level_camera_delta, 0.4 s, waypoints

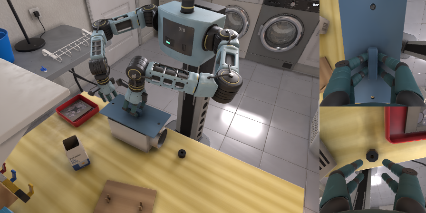R -263 698 770, 6 100 7, -72 0 69, 42, tips 18 -29 131, 19 29 131, -19 29 132, -19 -29 131. L -111 590 593, -15 98 9, 51 0 86, 14, tips 19 15 131, 19 -15 130, -19 -15 130, -19 15 130. Base. Camera 756, -1 69 72, 100 1 0

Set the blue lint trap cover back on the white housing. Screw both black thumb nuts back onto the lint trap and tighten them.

R500500501500499501499t500500500i500500500m500500500r500500500 L500501502500500500486t500483493i500531482m500530482r500471483 B500500500
